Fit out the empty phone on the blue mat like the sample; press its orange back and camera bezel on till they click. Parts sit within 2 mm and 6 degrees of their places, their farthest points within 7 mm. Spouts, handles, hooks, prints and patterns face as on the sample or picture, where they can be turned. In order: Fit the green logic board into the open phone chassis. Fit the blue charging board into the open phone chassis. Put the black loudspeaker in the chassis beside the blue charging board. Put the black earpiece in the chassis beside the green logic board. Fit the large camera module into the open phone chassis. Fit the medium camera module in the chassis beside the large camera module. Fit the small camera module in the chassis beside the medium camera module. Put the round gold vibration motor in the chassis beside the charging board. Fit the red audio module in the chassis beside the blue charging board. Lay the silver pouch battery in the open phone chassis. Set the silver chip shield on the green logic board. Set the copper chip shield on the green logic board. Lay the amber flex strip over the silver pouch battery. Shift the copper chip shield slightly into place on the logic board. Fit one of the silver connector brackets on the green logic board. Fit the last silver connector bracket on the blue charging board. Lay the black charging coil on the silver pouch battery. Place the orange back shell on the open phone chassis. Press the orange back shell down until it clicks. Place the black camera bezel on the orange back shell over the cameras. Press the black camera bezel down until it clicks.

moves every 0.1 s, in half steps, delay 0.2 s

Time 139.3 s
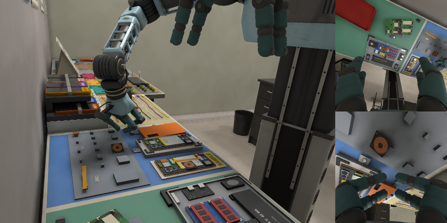C519 R468580426515595529411501546014t519485609i519515609m481515609r481485609e479483470 L517503331500600500431500572112t519566631i519434631m481434631r481566631e585465300

R435498514496452502500
R434498515496452502500
R432498514496450502500
R431498516496450502500
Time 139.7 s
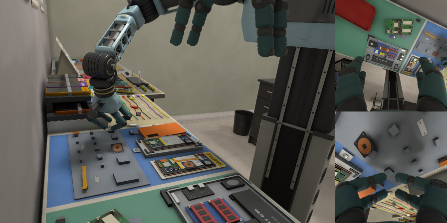C519 R457580429507595530402501519014t519485609i519515609m481515609r481485609e479483470 L517503331500600500431500572112t519566631i519434631m481434631r481566631e585465300

R429498515496450502500
R427498516496452502500
R424498517496452502500
R423500518497454501500
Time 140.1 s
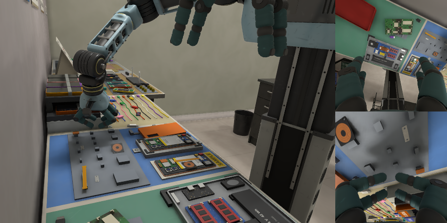C519 R444580431498596528400501491014t519485609i519515609m481515609r481485609e479483469 L517503331500600500431500572112t519566631i519434631m481434631r481566631e585465300

R427504519497458501500
R436510516497464501500
R453516510497474501500
R474518506497484501500
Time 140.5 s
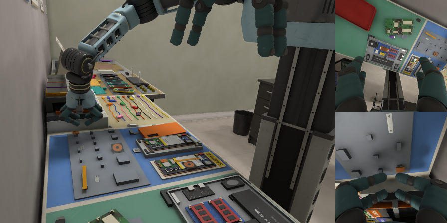C519 R433580433492596525405500469014t519485609i519515609m481515609r481485609e478483468 L517503331500600500431500572112t519566631i519434631m481434631r481566631e585465300

R490516501499492502500
hold
hold
hold
